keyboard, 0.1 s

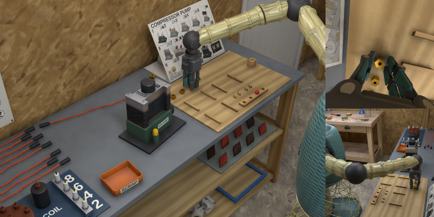R 121 1162 1675, 0 100 0, 66 0 -76, 34. Camera 1197, -1 62 79, 100 1 0

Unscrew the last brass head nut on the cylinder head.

> a3 r13 s3 e2
